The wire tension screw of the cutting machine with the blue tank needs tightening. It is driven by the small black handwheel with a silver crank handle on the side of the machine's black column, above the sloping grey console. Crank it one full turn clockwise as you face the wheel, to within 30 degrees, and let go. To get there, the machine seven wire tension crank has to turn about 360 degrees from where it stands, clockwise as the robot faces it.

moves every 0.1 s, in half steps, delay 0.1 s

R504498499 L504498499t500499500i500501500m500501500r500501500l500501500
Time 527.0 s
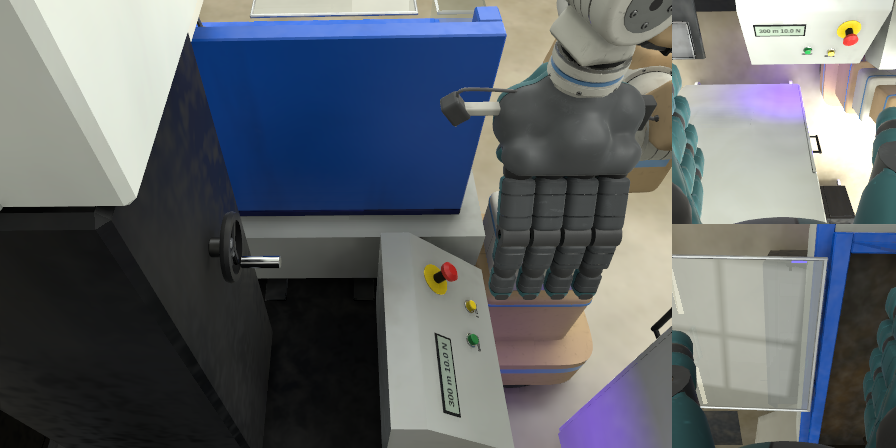C553 R550637629501600499498499400157t500404681i543593684m514593684r486593684l457593684e622591593 L551615341500600500501500600156t500597680i543407683m514407683r486407683l457407683e623582364

L488510500497498509500t500494500i500506500m500506500r500506500l500506500
L462528500496492523500t500488500i500512500m500512500r500512500l500512500
L447540499495490533500t500488500i500512500m500512500r500512500l500512500
L443540500494490536500t500489500i500511500m500511500r500511500l500511500
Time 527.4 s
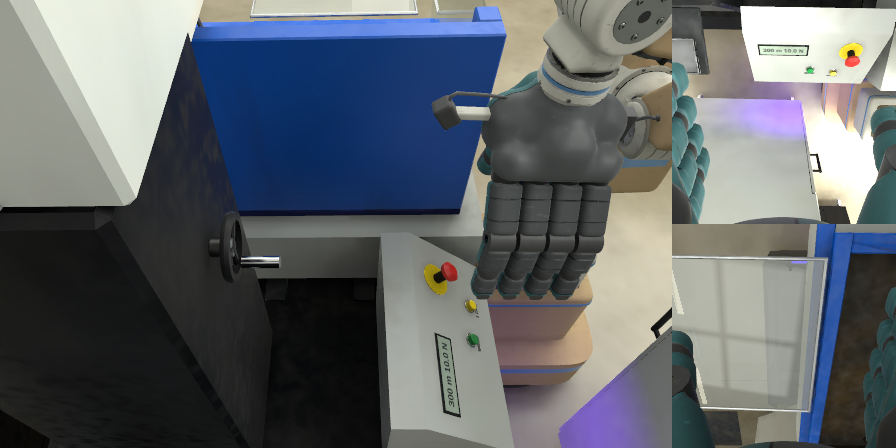C553 R550638629501600499498499400157t500404681i543593684m514593684r486593684l457593684e622591593 L544619342489599497498502600149t500589681i543415684m514415684r486415684l457415684e625584362

L442540504494490536500t500490499i500511500m500511500r500511500l500511500
L440538506494490536500t500490500i500511500m500511500r500511500l500511500
L438538506494490538500t500490500i500511500m500511500r500511500l500511500
L439538508494490538500t500490500i500511500m500511500r500511500l500511500
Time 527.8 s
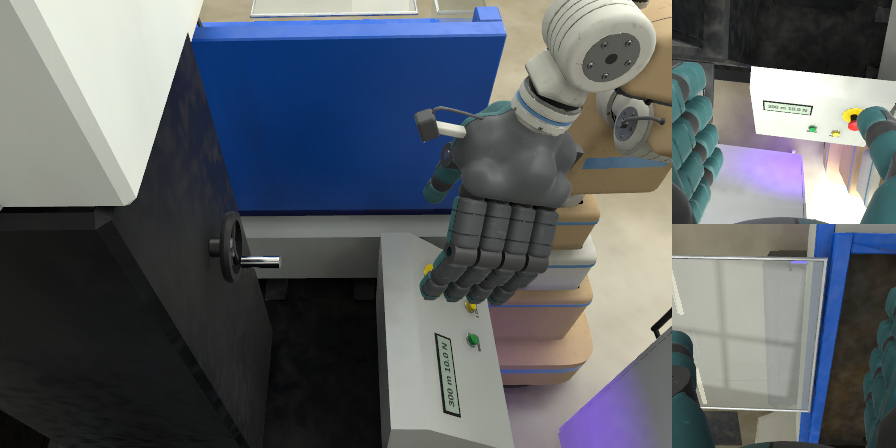C553 R550637629501600499498499400157t500404681i543593684m514593684r486593684l457593684e622591593 L530628342465593490489506599124t500578681i543428684m514428684r486428684l457428684e632591352

L439538510494490538500t500490500i500511500m500511500r500511500l500511500
L439538510494490536500t500490500i500511500m500511500r500511500l500511500
L439538512496490535500t500490500i500511500m500511500r500511500l500511500
L440536514494490536500t500490500i500511500m500511500r500511500l500511500e459602448
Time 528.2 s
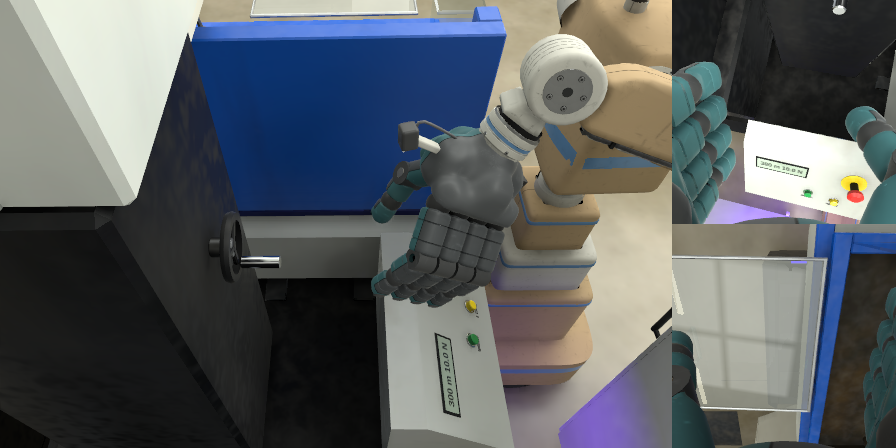C553 R550637629501600499498499400157t500404681i543593684m514593684r486593684l457593684e622591593 L515637344443580482479507598101t500568681i543441684m514441684r486441684l457441684e631606339

L442534516494490536500t500490500i500511500m500511500r500511500l500511500e459590460
L446532515494490534500t500490500i500505500m500505500r500505500l500505500e448602468
L450532517494492534500t500490500i500505500m500505500r500505500l500505500e434624469
L450532519494492536500t500490500i500503500m500503500r500503500l500503500
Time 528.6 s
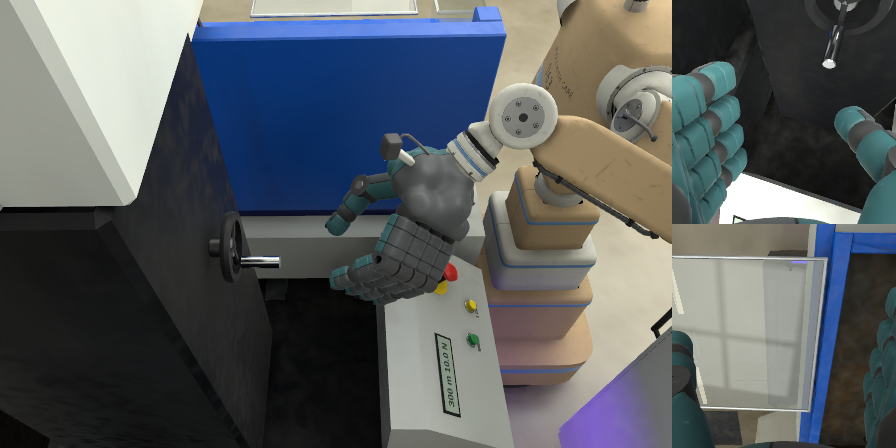C553 R550637629501600499498499400157t500404681i543593684m514593684r486593684l457593684e622591593 L501644348426561474471505595081t500558681i543451684m514451684r486451684l457451684e622626330

L454534518494490536500t500498499i500503499m500503499r500503499l500503499
L459532519494488536500t500500499i500502500m500502500r500502500l500502500
L472524517494490527500t500496500i500501500m500501500r500501500l500501500
L490510510496494515500t500493499i500502500m500502500r500502500l500502500
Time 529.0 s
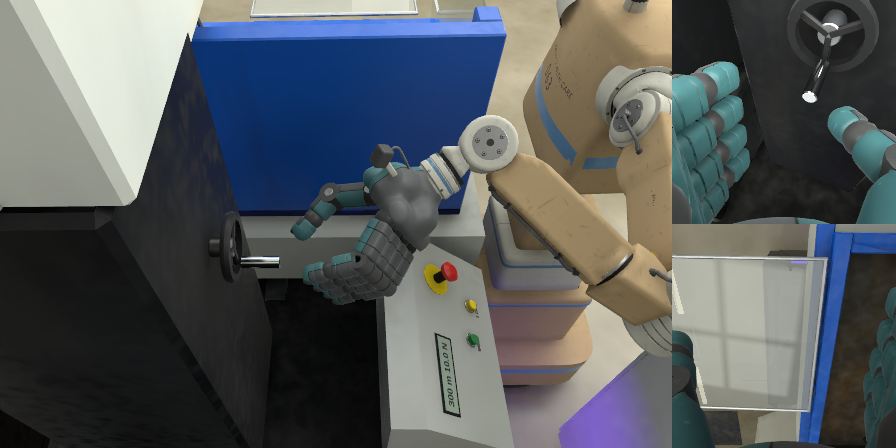C553 R550637629501600499498499400157t500404681i543593684m514593684r486593684l457593684e622591593 L490651352415540466463500593073t500553680i543454683m514454683r486454683l457454683e608655328

Lt500499500i500501500m500501500r500501500l500501500
Lt500498500
L505498495i500499500m500499500r500499500l500499500
R504498497
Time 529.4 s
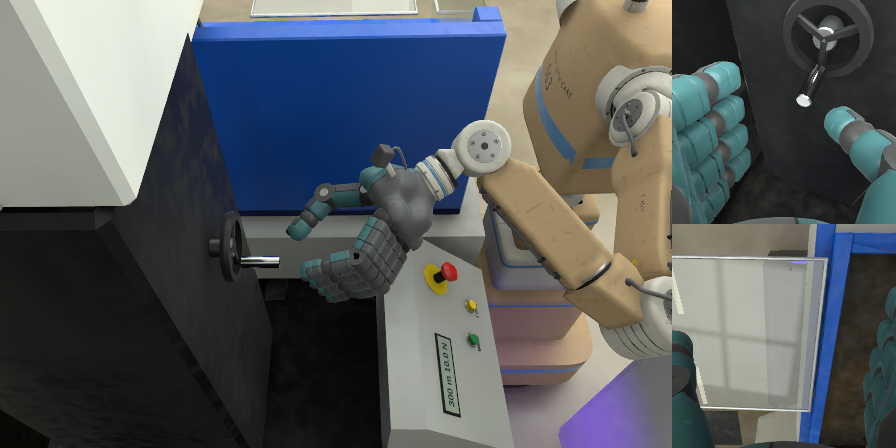C553 R551637629501600499498499400157t500404681i543593684m514593684r486593684l457593684e622591593 L489651353414536464461500592069t500550680i543455684m514455684r486455684l457455684e604664329

hold
L504498499
L504498499500502500500t500498500i500502500m500502500r500502500l500502500
L491500497499510508500t500492500i500508500m500508500r500508500l500508500
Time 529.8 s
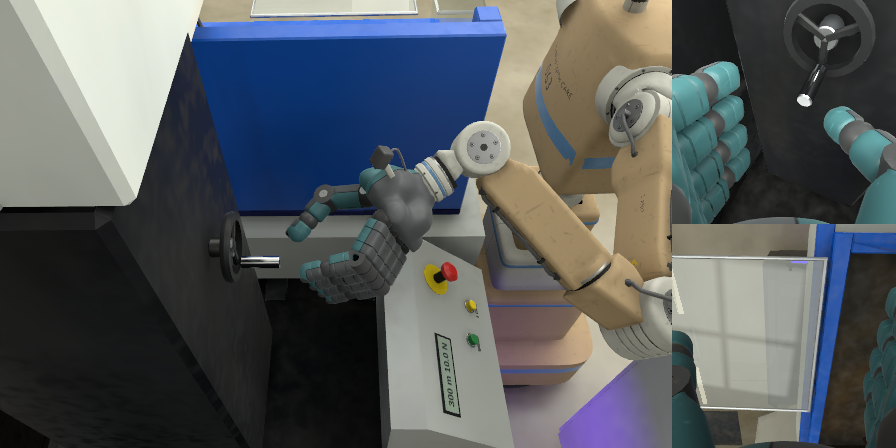C553 R550637629501600499498499400157t500404681i543593684m514593684r486593684l457593684e622591593 L489651353414536464461500592069t500549680i543454684m514454684r486454684l457454684e604664329

L475506494498520514500t500488500i500512500m500512500r500512500l500512500
L469510495497526519500t500488500i500512500m500512500r500512500l500512500
L469510497495528519500t500488500i500512500m500512500r500512500l500512500
L471510497495528519500t500488500i500512500m500512500r500512500l500512500
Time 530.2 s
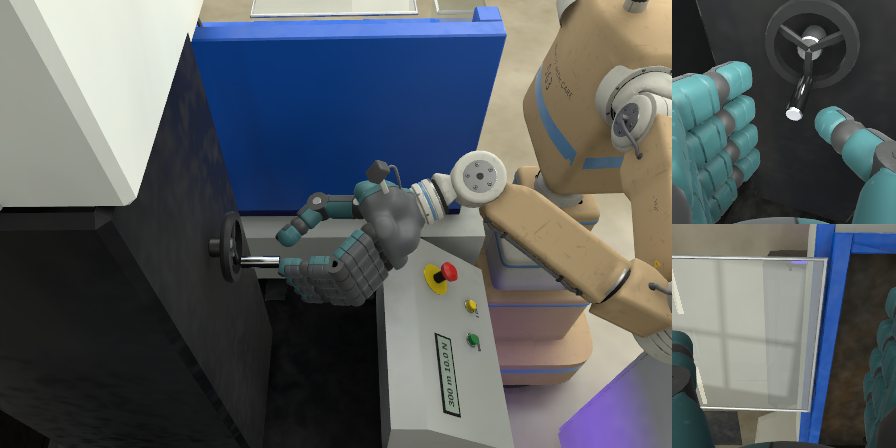C553 R550637629501600499498499400157t500404681i543593684m514593684r486593684l457593684e622591593 L482653353406526477476499597048t500540681i543466684m514466684r486466684l457466684e612659327

L473510498497528519500t500488500i500511500m500511500r500511500l500511500
L479508497499524516500t500489500i500505500m500505500r500505500l500505500
L483506497498520514500t500494500i500504500m500504500r500504500l500504500
L487502498497512509500t500499500i500501500m500501500r500501500l500501500
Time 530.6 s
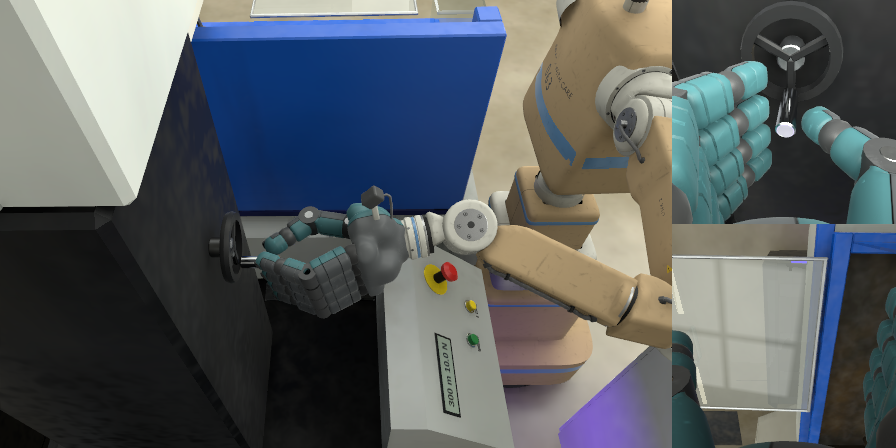C553 R550637629501600499498499400157t500404681i543593684m514593684r486593684l457593684e622591593 L476655353401514493493499600027t500530681i543476684m514476684r486476684l457476684e617660326

L492500499t500497498i500503499m500503499r500503499l500503499
Lt500498500i500501500m500501500r500501500l500501500
Lt500496499i500502500m500502500r500502500l500502500
Lt500494499i500502500m500502500r500502500l500502500
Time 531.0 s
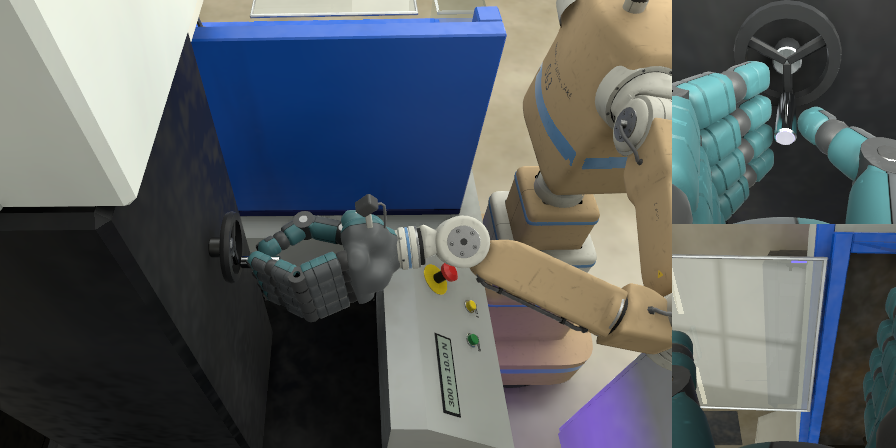C553 R550637629501600499498499400157t500404681i543593684m514593684r486593684l457593684e622591593 L473656353401511498498500600022t500526680i543478683m514478683r486478683l457478683e616665326

Lt500500501i500499500m500499500r500499500l500499500
Lt500501501i500499500m500499500r500499500l500499500
hold
L506494499
L508492499
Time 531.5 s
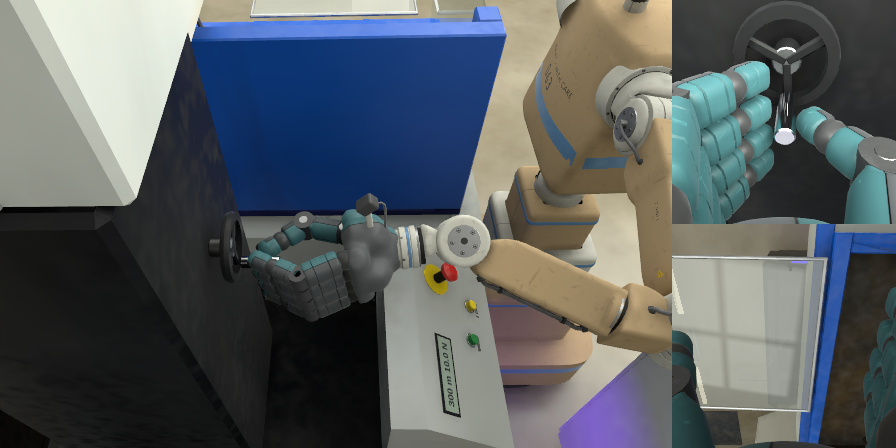C553 R550637629501600499498499400157t500404681i543593684m514593684r486593684l457593684e622591593 L473656353401511498498500600021t500525680i543478683m514478683r486478683l457478683e616665326

hold
L508496499
hold
hold
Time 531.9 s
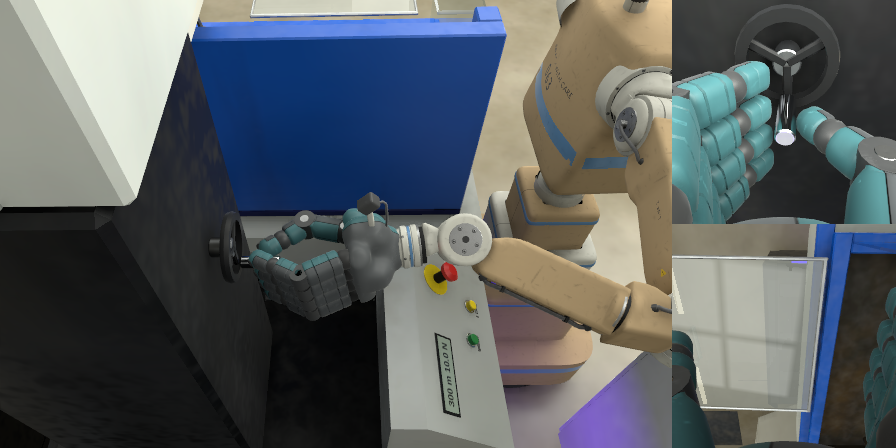C553 R550637629501600499498499400157t500404681i543593684m514593684r486593684l457593684e622591593 L474655353401511498498500600021t500525681i543478683m514478683r486478683l457478683e617664326

Lt500492500i500505501m500505501r500505501l500505501
Lt500482494i500511496m500511496r500511496l500511496
Lt500481493i500512496m500512496r500512496l500512496
Lt500481492i500512496m500512496r500512496l500512496
Lt500481491i500511495m500511495r500511495l500511495
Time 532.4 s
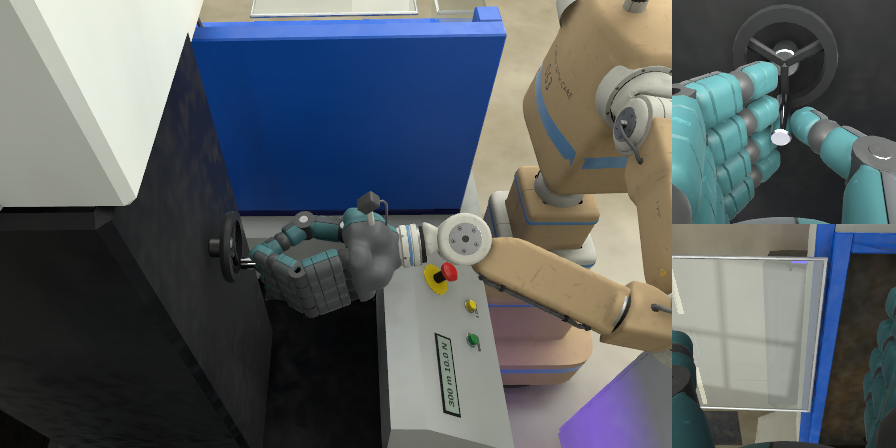C553 R550637629501600499498499400157t500404681i543593684m514593684r486593684l457593684e622591593 L474655354401511498498500600009t500519680i543485682m514485682r486485682l457485682e617664326

Li500511495m500511495r500511495l500511495
Li500511495m500511495r500511495l500511495
Li500511495m500511495r500511495l500511495
hold
Li500511495m500511495r500511495l500511495
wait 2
L508494486
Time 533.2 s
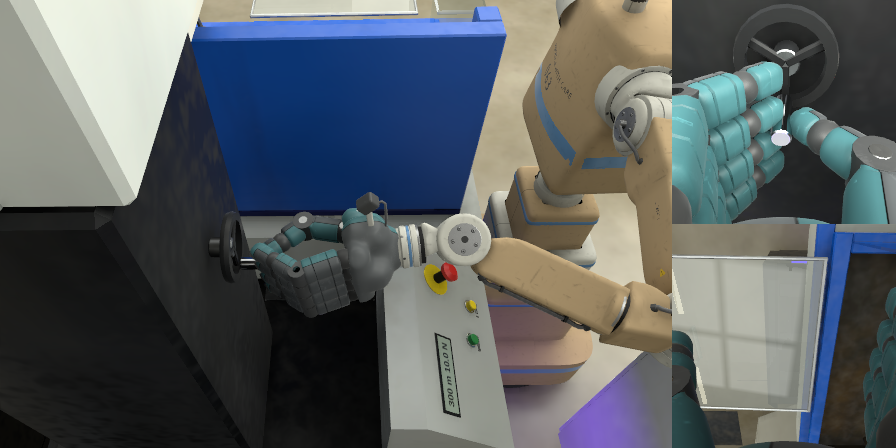C553 R550637629501600499498499400157t500404681i543593684m514593684r486593684l457593684e623591593 L473655353401511498498500600004t500518679i543489681m514489681r486488681l457489681e617664326

L508490474
L506484464
L507476456
L507466458
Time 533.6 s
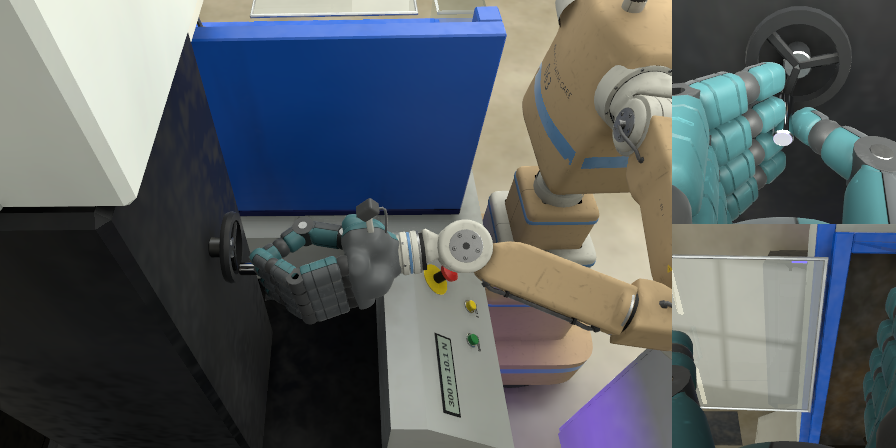C553 R550638629501600499498499400157t500404681i543593684m514593684r486593684l457593684e623591593 L473654349401511498498501600003t500520679i543490680m514490680r486490680l457490680e618660326

L506460464
L508456474i500509497m500509497r500509497l500509497
L507452483
L507450491i500509496m500509496r500510496l500509496
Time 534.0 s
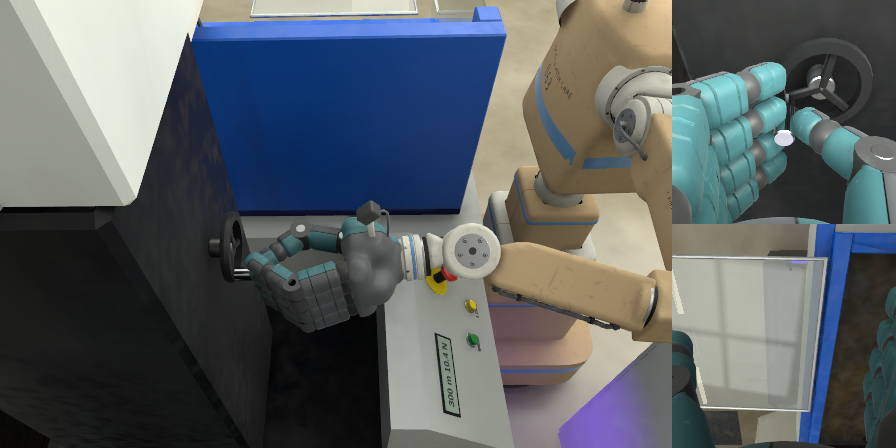C553 R550637629501600499498499400157t500404681i543593684m514593684r486593684l457593684e623591593 L473648344401511498499501600004t500520680i543491680m514491680r486491680l457491680e620651325

L508448501i500511495m500511495r500511495l500511495
L508452511
L509454519
L509458529
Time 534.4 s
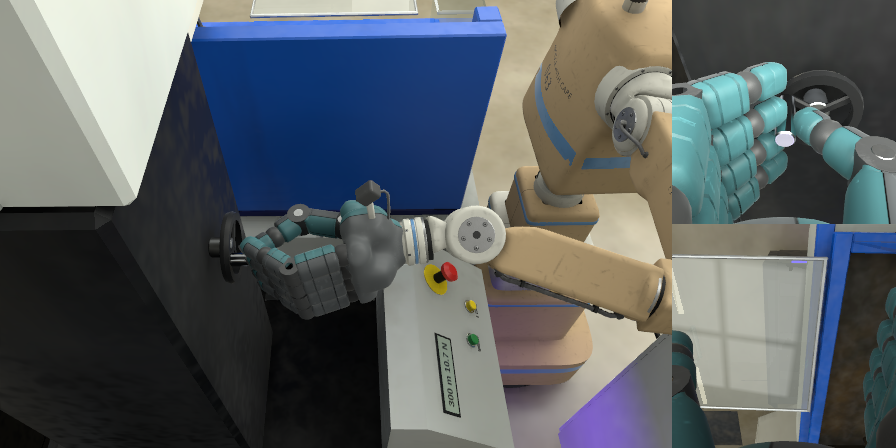C553 R550637629501600499498499400157t500404681i543593684m514593684r486593684l457593684e622591593 L473640345401512498498501600004t500521680i543492680m514492680r486492680l457492680e619646326

L510464537
L509472543
L511480551503502504500i500509496m500509496r500509496l500509496
R505502505 L509494553i500511495m500511495r500511495l500511495
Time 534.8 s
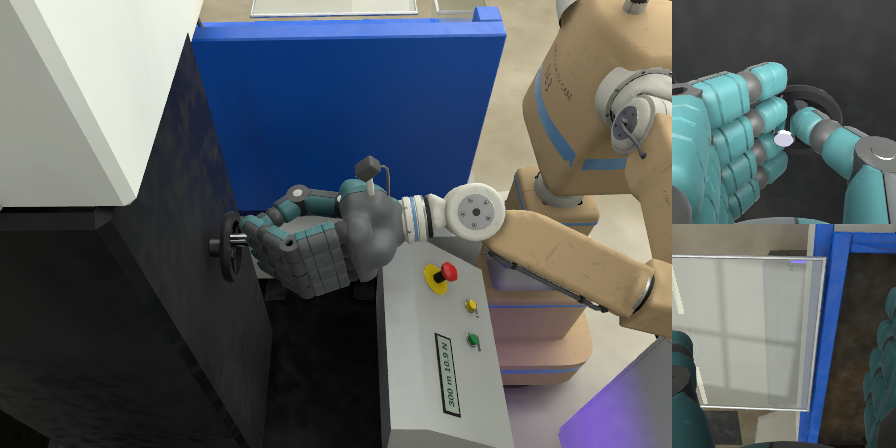C553 R550637628501600500498500400157t500404681i543593684m514593684r486593684l457593684e623591593 L474637351401512497497501600003t500521680i543492680m514492680r486491680l457492680e616650326

L509506553
L508520547
L507532539
L507540527
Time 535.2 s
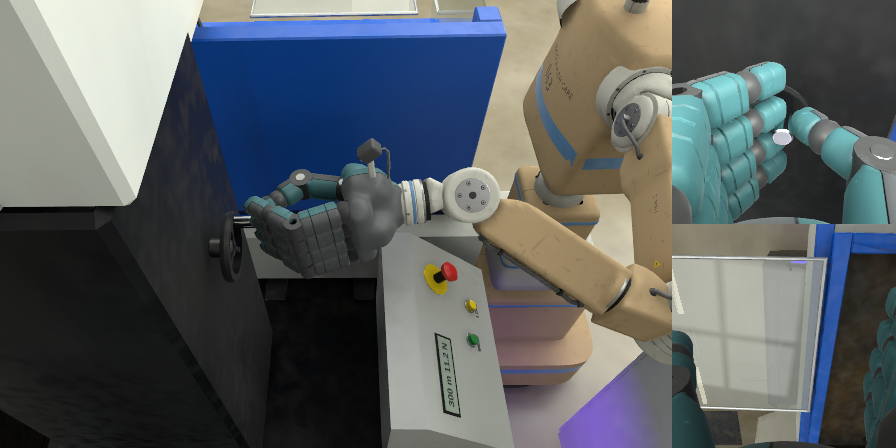C553 R550637629501600499498499400157t500404681i543593684m514593684r486593684l457593684e622591593 L474638360401510497497502600002t500519679i543491681m514491680r486491681l457491680e611658327

L507546515
L504548501
R504496497 L504548489
L504546477
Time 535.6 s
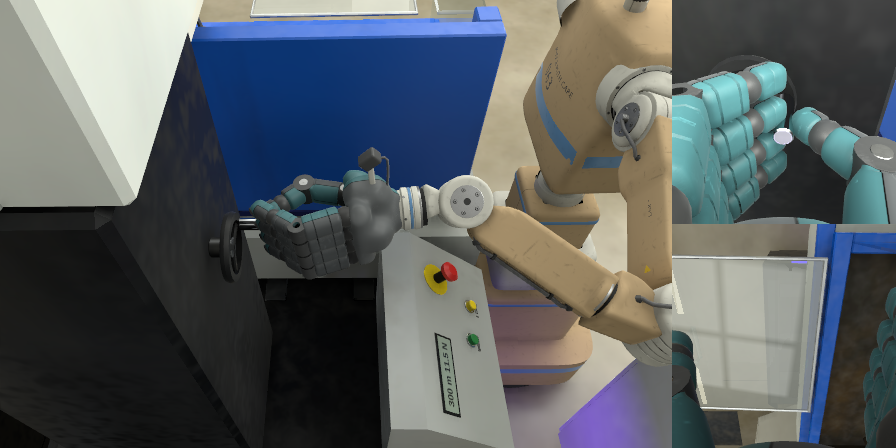C553 R550638629501600499498499400157t500404681i543593684m514593684r486593684l457593684e622591593 L474646363400509498498502600003t500520679i543491680m514491680r486491680l457492680e610666328

L504544465
L502536455
L503528449
R505494495 L503516447i500506497m500506497r500506497l500506497
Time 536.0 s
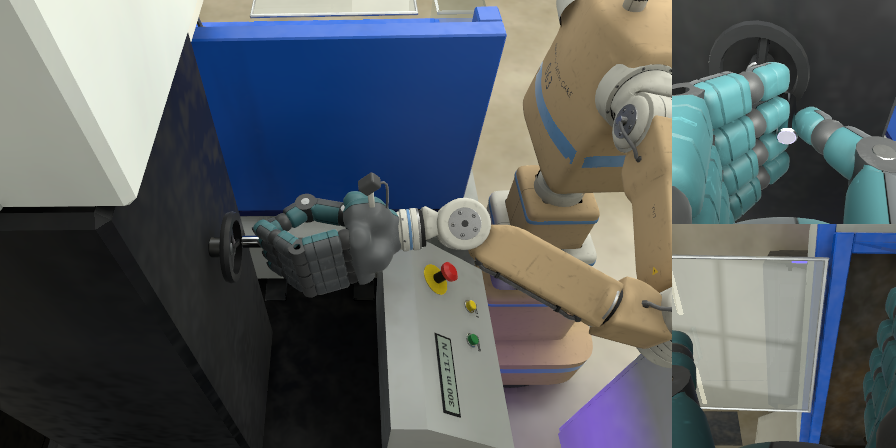C553 R550638630501600499498499400157t500404681i543593684m514593684r486593684l457593684e622591593 L474653359400509499500501600003t500523680i543494679m514494679r486494679l457494679e614666327

L504506453i500509495m500509495r500509495l500509495
L504498465i500511494m500511494r500511494l500511494
hold
hold
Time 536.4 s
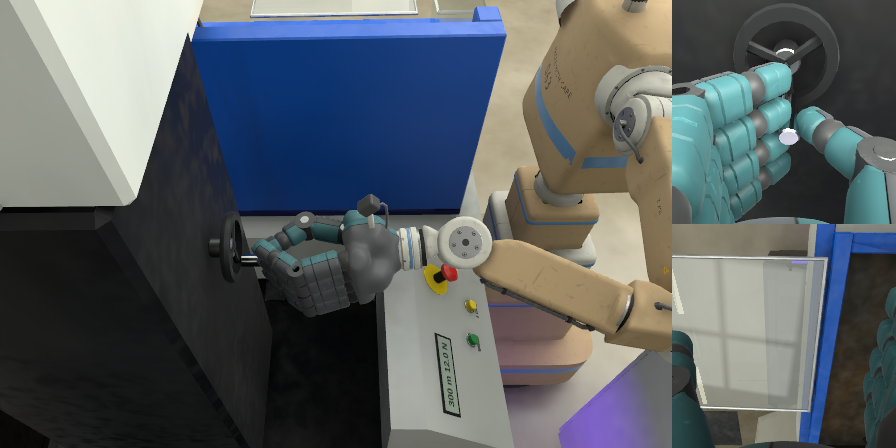C553 R550637629501600499498499400157t500404681i543593684m514593684r486593684l457593684e622591593 L474655353401510499499500600003t500524680i543495678m514495678r486495679l457495678e618662326

R506498497 Li500511494m500511494r500511494l500511494
hold
L506494487t500481493i500502499m500502499r500502499l500502499
L508494486t500493498i500501500m500501500r500501500l500501500
L510494488t500501500i500499500m500499500r500499500l500499500
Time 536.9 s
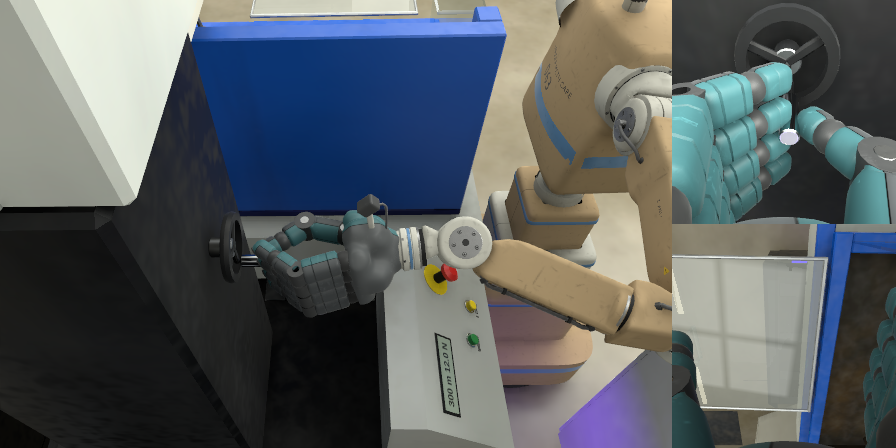C553 R550637629501600499498499400157t500404681i543593684m514593684r486593684l457593684e623591593 L474655353401511499499500600003t500524680i543496678m514495678r486495678l457496678e618662326

L514494489502496498500t500501500m500499500r500499500
L521492492503494493500t500501499i500499499m500499499r500499499l500499499
L530492497504488487500t500500499i500498500m500498500r500498500l500498500
L536490498503484481500t500503499i500492501m500491501r500491501l500492501
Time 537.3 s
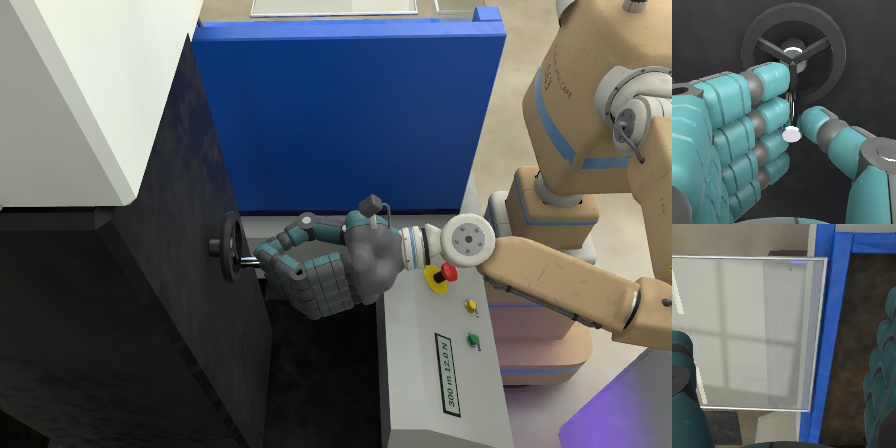C553 R550637629501600499498499400157t500404681i543593684m514593684r486593684l457593684e623591593 L475655352401513497497499600009t500529681i543493679m514493679r486493679l457493679e619657325

L542490499504482477500t500509499i500483503m500483503r500484503l500483503
L544492499506482473500t500516498i500482503m500482503r500475503l500482503
L547492500506480473500t500519499i500479503m500479503r500472503l500479503
L547492500506480473500t500519499i500480502m500480502r500475502l500480502
